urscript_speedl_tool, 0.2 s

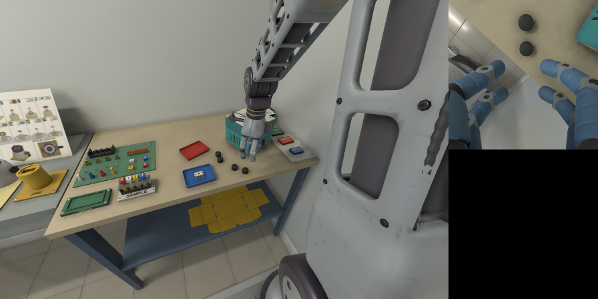R 97 386 463, 0 100 0, 41 0 91, 39, tips 19 -28 147, 18 27 147, -18 27 146, -18 -27 146. Base. Head -19 39. Camera 503, 0 63 78, 100 0 0

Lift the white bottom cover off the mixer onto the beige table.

speedl(in_tool([0.020, 0.066, -0.227, 0.03, -0.01, -2.01]), a=5)
rq_move(175)
set_thumb([0.000, 0.000, 0.000])
set_index([0.000, 0.000, 0.000])
set_middle([0.000, 0.000, 0.000])
set_ring([0.000, 0.000, 0.000])
set_base([0.000, 0.000, 0.00])
set_head([0.00, 0.00])
